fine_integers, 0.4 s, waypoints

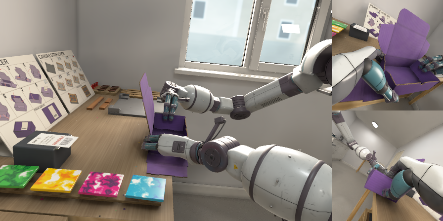R 758 -109 903, 6 72 -69, 4 69 73, 28, tips 21 32 154, 30 80 154, 6 80 156. L 756 96 868, 6 -85 -52, -100 -2 -8, 119, tips 22 15 150, 31 -140 146, 7 -135 152. Base. Camera 798 867 1227, -2 -96 -28, -99 -1 10
75843,-10931,90315,878,28485,12244,2798,2119,3154,15360,2976,7967,15441,589,8017,15603,75604,9551,86797,16039,-16442,9815,11900,2239,1477,15018,3140,-13954,14643,685,-13536,15200,0,0,0

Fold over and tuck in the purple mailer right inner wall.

75842,-10731,88515,919,28902,11404,3448,2111,2873,15353,2978,8288,15444,587,8458,15564,75566,9615,86393,16025,-16419,9690,11621,1646,50,15270,3130,-13488,14841,519,-12430,15376,69,-28,3
